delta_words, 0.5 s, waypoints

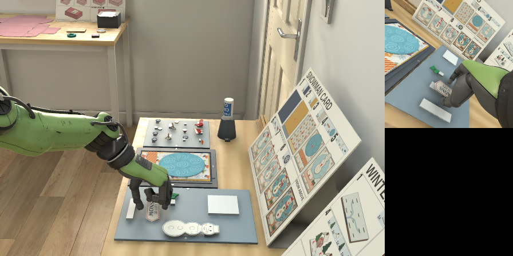R -78 622 842, 3 100 -1, 100 -3 -1, 25, tips 15 18 125, 15 74 126, 6 43 74, -10 40 66. Base. Camera 645, 1 45 89, 100 -2 0

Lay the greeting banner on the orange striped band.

R down 9 tipaway 1 open 1t501500500i500500500m500500500r500500500 B500500500
